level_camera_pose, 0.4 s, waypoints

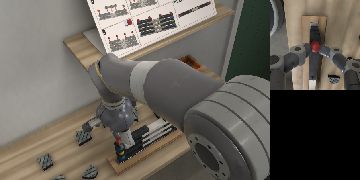R -91 713 485, -2 100 2, -55 -3 84, 10, tips 0 -17 175, 30 95 176, 0 16 177, -30 94 176. Base. Camera 847, -4 72 70, 100 6 0
R477678371498600502445497584010t500500500i500500500m500500500r500500500 B500500500

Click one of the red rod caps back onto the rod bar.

R477678371499600502445498584000t500506497i500499501m500491496r500501499
